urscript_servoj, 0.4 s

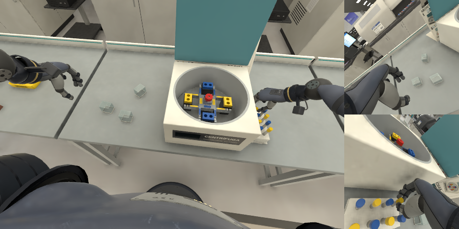R joints 73 54 -96 74 121 -46 -64, 576 -295 96, 0 0 -100, 42 91 0, 7, tips 16 37 123, 23 60 125, 6 58 124, -10 40 61, -21 40 56. L joints 118 109 -111 135 65 -70 38, 380 420 279, 0 0 -100, -99 -15 0, 44, tips 15 -17 124, 24 -76 126, 7 -76 125, -10 -40 66, -21 -39 59. Torso joints 750. Base. Camera 117 14 666, 51 11 -85, 21 -98 0
servoj([1.2769, 0.9446, -1.6793, 1.2879, 2.1184, -0.7986, -1.1204]) # right
rq_move(236) # right
set_thumb([0.016, 0.037, 0.123]) # right
set_index([0.023, 0.060, 0.125]) # right
set_middle([0.006, 0.058, 0.124]) # right
set_ring([-0.010, 0.040, 0.061]) # right
set_little([-0.021, 0.040, 0.056]) # right
servoj([2.0572, 1.9018, -1.9452, 2.3621, 1.1310, -1.2203, 0.6719]) # left
rq_move(139) # left
set_thumb([0.015, -0.017, 0.124]) # left
set_index([0.024, -0.076, 0.126]) # left
set_middle([0.007, -0.076, 0.125]) # left
set_ring([-0.010, -0.040, 0.066]) # left
set_little([-0.021, -0.039, 0.059]) # left
set_torso([0.750])
set_base([0.000, 0.000, 0.0000])

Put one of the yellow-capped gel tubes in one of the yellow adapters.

servoj([1.3035, 0.9614, -1.6751, 1.3144, 2.1037, -0.8185, -1.0906]) # right
rq_move(255) # right
set_thumb([0.016, 0.047, 0.120]) # right
set_index([0.022, 0.054, 0.123]) # right
set_middle([0.005, 0.053, 0.122]) # right
set_ring([-0.010, 0.041, 0.058]) # right
set_little([-0.021, 0.041, 0.053]) # right
servoj([2.0573, 1.9035, -1.9447, 2.3627, 1.1313, -1.2202, 0.6708]) # left
rq_move(140) # left
set_middle([0.007, -0.075, 0.125]) # left
